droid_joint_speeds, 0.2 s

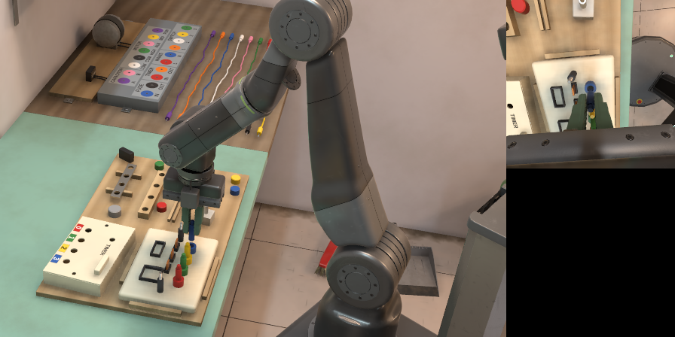R joints -15 28 109 0 43 -105, 434 35 95, 0 0 -100, -86 -50 0, 10. Torso joints 452. Base. Camera -423 990 1107, 50 -66 -56, -76 -64 8

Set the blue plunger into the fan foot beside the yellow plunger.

[-0.01, 0.02, 0.02, 0.00, -0.04, 0.01, 1.00, 0.000, 0.000, 0.000, 0.00]
